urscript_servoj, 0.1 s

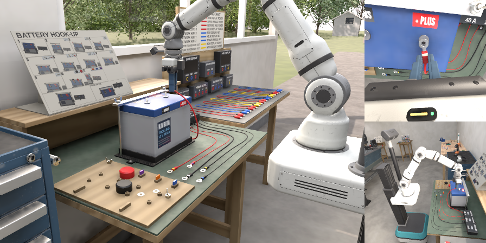R joints 3 30 91 0 59 -13, 630 -27 246, 0 0 -100, 18 -98 0, 11. Torso joints 467. Base. Camera -48 1008 487, 50 -82 -30, -85 -52 1
servoj([0.0470, 0.5226, 1.5832, -0.0010, 1.0319, -0.2301])
rq_move(230)
set_torso([0.467])
set_base([0.000, 0.000, 0.0000])

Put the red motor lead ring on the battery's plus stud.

servoj([0.0468, 0.5272, 1.5877, -0.0011, 1.0230, -0.2299])
rq_move(255)
